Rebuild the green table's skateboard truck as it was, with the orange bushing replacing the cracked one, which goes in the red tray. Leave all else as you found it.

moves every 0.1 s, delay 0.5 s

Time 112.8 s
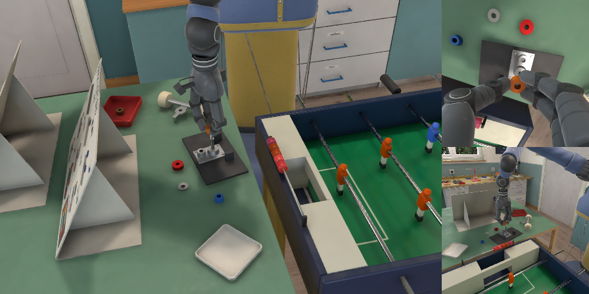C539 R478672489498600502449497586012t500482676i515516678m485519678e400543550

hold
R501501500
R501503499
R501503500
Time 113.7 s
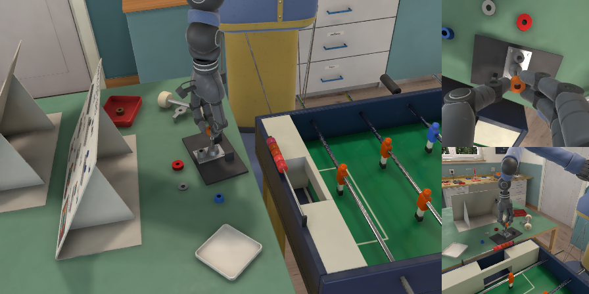C539 R478676490498600503448496585012t500482676i515516678m485519678e401545549

R501505501
R501505501
R501505501
R501504501
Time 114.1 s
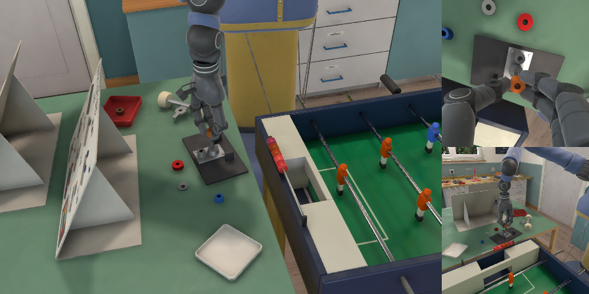C539 R478677490498600503448497585012t500482676i515516678m485519678e401546549

R501505501
R501505501
R501505500
R501505501t500515494m500486495
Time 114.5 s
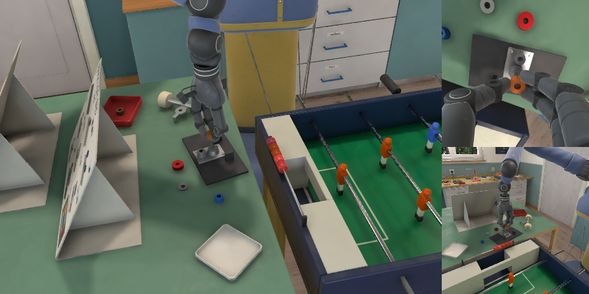C539 R478679490498600503448496585012t500482676i515516678m485519678e401547548

R501505501
R501505501
R501505501e502503497
R501505501
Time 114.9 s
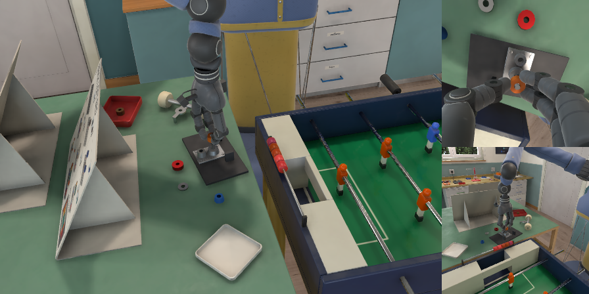C539 R478682490498600503448496585012t500482676i515516678m485519678e401549547

R501504501
R500505501
R500505501
R501505501
